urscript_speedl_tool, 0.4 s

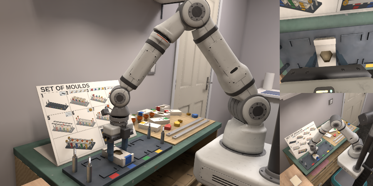R -61 374 720, 0 100 0, 64 0 77, 58. Base. Camera 1286, 1 18 98, 100 -6 0

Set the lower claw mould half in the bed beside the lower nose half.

speedl(in_tool([0.000, 0.000, -0.027, 0.01, 0.01, 0.00]), a=5)
rq_move(86)
set_base([0.000, 0.000, 0.000])
